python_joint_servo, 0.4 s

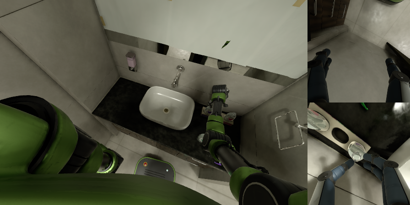R joints 7 27 68 -32 -70 -125, 668 -342 161, 0 0 -100, -54 84 0, 21, tips 0 -19 144, 12 19 146, -12 18 146. L joints 73 -3 103 -35 -106 -66, 134 593 122, 7 19 -98, -98 -19 -10, 126, tips 0 75 145, 12 -74 147, -12 -74 146. Torso joints 814. Base. Camera 101 17 955, 51 13 -85, 24 -97 0
right.servo_j([0.115, 0.478, 1.188, -0.552, -1.227, -2.184])
right.gripper.move(0.021)
right.move_thumb(0.000, -0.019, 0.144)
right.move_index(0.012, 0.019, 0.146)
right.move_middle(-0.012, 0.018, 0.146)
left.servo_j([1.273, -0.060, 1.796, -0.617, -1.855, -1.146])
left.gripper.move(0.126)
left.move_thumb(0.000, 0.075, 0.145)
left.move_index(0.012, -0.074, 0.147)
left.move_middle(-0.012, -0.074, 0.146)
torso.move(0.814)
base.move(0.000, 0.000, 0.000)

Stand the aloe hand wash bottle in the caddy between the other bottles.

right.servo_j([0.111, 0.320, 1.561, -0.526, -1.415, -2.306])
right.gripper.move(0.038)
right.move_thumb(0.000, -0.028, 0.146)
right.move_index(0.012, 0.028, 0.146)
right.move_middle(-0.012, 0.028, 0.146)
left.move_middle(-0.012, -0.075, 0.146)
